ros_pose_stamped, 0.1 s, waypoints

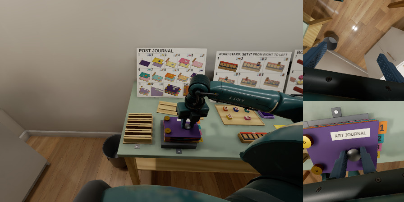R 368 -305 91, 1 -1 -100, -29 -96 1, 29. L 321 329 415, 0 0 -100, 0 100 0, 110. Base. Head -22 42. Camera 107 -31 541, 69 -28 -67, -37 -93 0
right_pose: {position: {x: 0.3679, y: -0.3048, z: 0.0908}, orientation: {x: 0.989, y: -0.147, z: 0.007, w: 0.005}}
right_gripper: {position: 0.0287}
left_pose: {position: {x: 0.3211, y: 0.3289, z: 0.4149}, orientation: {x: 0.000, y: 1.000, z: 0.000, w: 0.000}}
left_gripper: {position: 0.1100}
base: {forward: 0.0000, left: 0.0000, turn_left: 0.000}
head: {pan: -0.383, tilt: 0.732}

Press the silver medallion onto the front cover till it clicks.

right_pose: {position: {x: 0.3681, y: -0.3041, z: 0.0915}, orientation: {x: 0.989, y: -0.147, z: 0.008, w: 0.003}}
right_gripper: {position: 0.0397}
left_pose: {position: {x: 0.3209, y: 0.3292, z: 0.4142}, orientation: {x: 0.000, y: 1.000, z: 0.000, w: 0.000}}
base: {forward: -0.0001, left: 0.0000, turn_left: 0.000}
head: {pan: -0.380, tilt: 0.733}
